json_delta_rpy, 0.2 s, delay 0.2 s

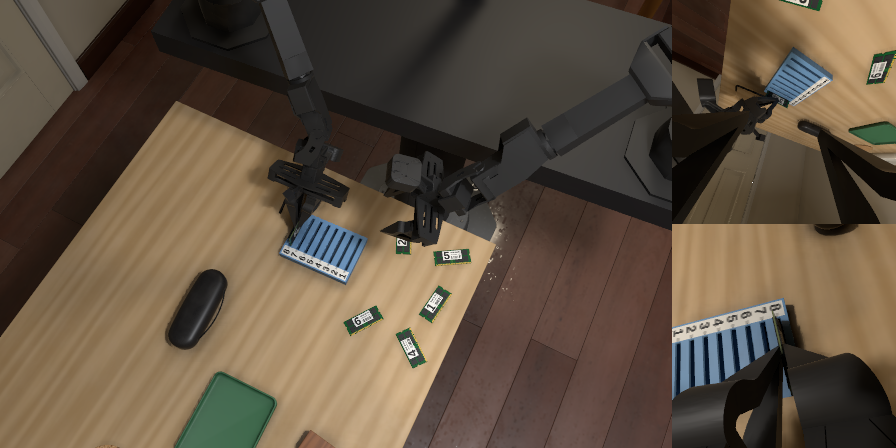R 425 -151 35, 54 -2 -84, -2 -100 1, 3. L 398 15 169, 18 -67 -72, 96 29 -3, 66. Camera 852 153 1162, -37 -19 -91, -40 92 -3

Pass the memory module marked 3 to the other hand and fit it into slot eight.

{"right": {"position": {"x": 0.5, "y": 0.1, "z": -0.3}, "rotation": {"roll": 0.3, "pitch": 0.9, "yaw": -0.1}, "grip": 0.00}}
